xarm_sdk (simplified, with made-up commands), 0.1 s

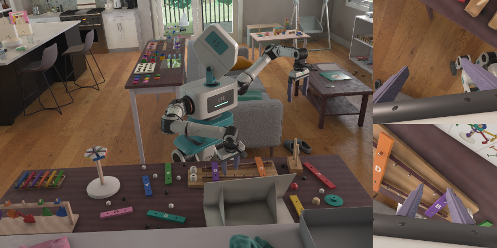R 468 -235 869, -26 20 -95, -21 -97 -14, 55. L 375 399 1049, 0 0 -100, 0 -100 0, 128. Base. Camera 1483 -1178 1830, -74 51 -45, 59 80 -7
right.set_servo_cartesian([468.3, -234.6, 869.5, -171.3, 16.7, -9.6])
right.set_gripper_position(367)
left.set_servo_cartesian([374.6, 398.8, 1049.4, 179.9, 0.0, 0.0])
left.set_gripper_position(850)
base.move(0.0, 0.0, 0.0)

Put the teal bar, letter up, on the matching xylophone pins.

right.set_servo_cartesian([460.9, -287.9, 865.6, -171.4, 13.7, -4.4])
left.set_servo_cartesian([374.6, 398.8, 1049.4, 180.0, 0.0, 0.0])
